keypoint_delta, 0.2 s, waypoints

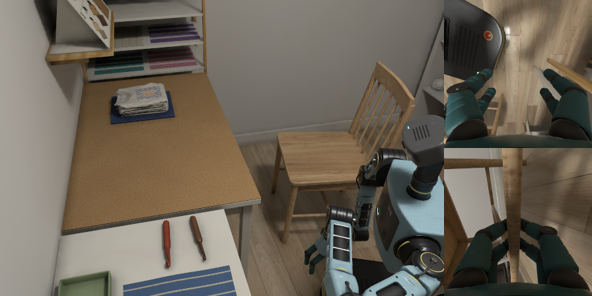R 620 1450 1344, -10 38 92, 4 92 -38, 0, tips 18 -9 133, 19 -1 129, -19 -1 128, -19 -10 132. L 331 1037 744, -6 100 0, -97 -5 -25, 79, tips 19 48 131, 19 -48 131, -19 -47 131, -19 47 131. Base. Camera 1640, 0 60 80, 100 0 0

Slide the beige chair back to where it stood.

R503502489497498501498506497t500531482i500469476m500473477r500539472 L500500500496499499505500502t500500500i500500500m500500500r500500500 B496511500
